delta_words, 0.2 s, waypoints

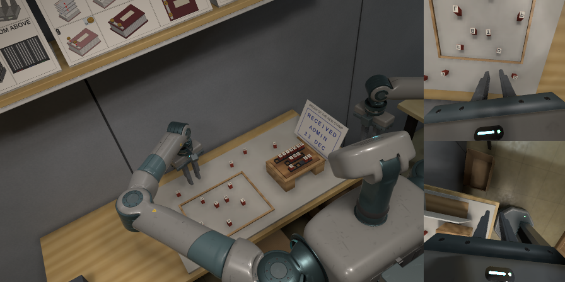R 422 1008 929, 0 100 -1, 55 -1 -83, 28. L -254 1057 897, 1 100 0, -75 0 -66, 28. Base. Camera 1968, -12 69 72, 99 17 0

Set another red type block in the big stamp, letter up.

R right 0 L left 72 down 15 near 11 cw 16 B500500500
